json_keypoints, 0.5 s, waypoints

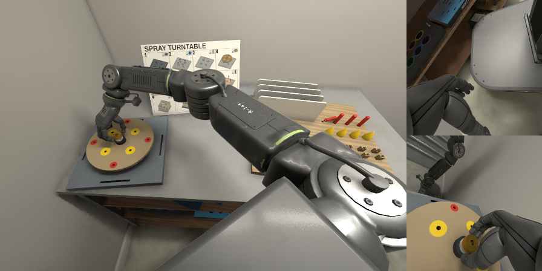R 585 32 923, 0 0 -100, -29 96 0, 36, tips 12 15 104, 20 63 106, 5 63 106, -8 33 56, -18 33 50. L 110 258 432, -30 35 -89, -57 68 46, 81, tips 13 10 103, 18 -89 104, 3 -90 105, -11 -90 102, -24 -88 86. Base. Head -32 52. Camera 117 -39 1374, 52 -33 -79, -53 -85 0
{"right": {"points": [585.4, 31.5, 1042.6, 593.1, 4.9, 922.6, 576.9, 58.5, 922.7], "thumb": [12.3, 14.7, 104.4], "index": [19.6, 63.1, 105.5], "middle": [4.8, 63.5, 105.6], "ring": [-8.1, 33.4, 55.5], "little": [-17.9, 32.7, 50.1]}, "left": {"points": [146.7, 215.8, 537.9, 81.7, 292.1, 454.9, 139.1, 223.9, 408.2], "thumb": [12.6, 10.3, 103.3], "index": [17.7, -89.0, 104.3], "middle": [3.3, -89.5, 105.2], "ring": [-10.5, -90.1, 102.1], "little": [-23.7, -87.9, 85.7]}, "base": [0.0, 0.0, 0.000], "head": [-0.562, 0.903]}

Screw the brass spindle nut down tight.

{"right": {"points": [585.2, 31.8, 1043.1, 589.2, 17.9, 923.1, 580.7, 45.9, 923.1], "thumb": [12.9, 26.7, 102.7], "index": [19.4, 52.2, 104.5], "middle": [4.8, 52.7, 103.7], "ring": [-8.2, 33.8, 55.2], "little": [-17.4, 32.8, 49.4]}, "left": {"points": [146.7, 215.4, 537.9, 81.6, 291.8, 455.1, 139.0, 223.7, 408.3]}}
